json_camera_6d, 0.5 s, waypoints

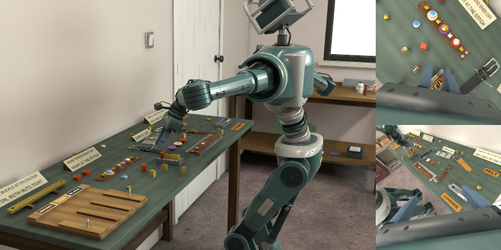R 322 -237 2260, -66 71 -24, -53 -21 82, 110. L -111 73 1766, -48 87 14, -24 -29 93, 27. Base. Camera 632, 0 -96 -27
{"right": {"position": [0.322, -0.237, 2.260], "rotation": [-0.528, -0.674, -0.517, -0.531, -0.214, 0.820], "gripper": 0.110}, "left": {"position": [-0.111, 0.073, 1.766], "rotation": [-0.845, -0.405, -0.348, -0.243, -0.288, 0.926], "gripper": 0.027}, "base": [0.000, 0.000, 0.000]}

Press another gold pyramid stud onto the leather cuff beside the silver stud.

{"right": {"position": [0.322, -0.237, 2.260], "rotation": [-0.528, -0.674, -0.517, -0.531, -0.214, 0.820], "gripper": 0.110}, "left": {"position": [-0.182, 0.125, 1.590], "rotation": [-0.677, -0.258, -0.690, -0.652, -0.225, 0.724], "gripper": 0.027}, "base": [0.000, 0.000, 0.000]}
